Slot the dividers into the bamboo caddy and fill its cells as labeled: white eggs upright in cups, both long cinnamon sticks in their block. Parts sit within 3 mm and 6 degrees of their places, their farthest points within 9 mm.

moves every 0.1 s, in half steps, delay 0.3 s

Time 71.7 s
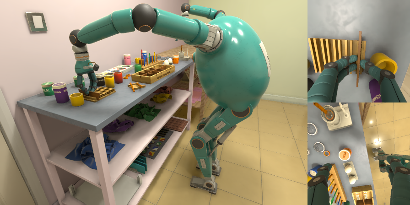C524 R563531635500600500579500438126t500425646i512574647m488574647e636489647 L420570446500600500453500412004t500511646i512490647m488489646e490495429

Lt500487493i500510495m500508496
Lt500479489i500516493m500512493
Lt500478488i500517492m500514493
hold
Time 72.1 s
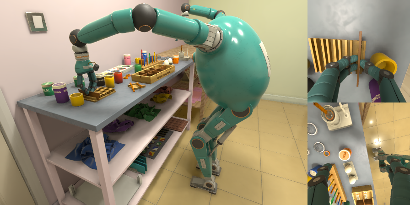C524 R563531635500600500579500438126t500425646i512574647m488574647e636489647 L420570446500600500453500412002t500511646i512491647m488491647e490495429

Lt500480489m500514493
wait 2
L500480500
L502460502
L512450516e511476495
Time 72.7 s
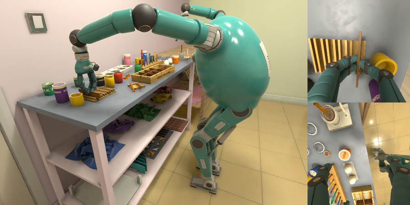C524 R563531635500600500579500438126t500425646i512574647m488574647e636489647 L420570446500600500453500412000t500508645i512492647m488492646e490495429

L526446534500500498500
L541452556
L555462574500502498500
L562472583
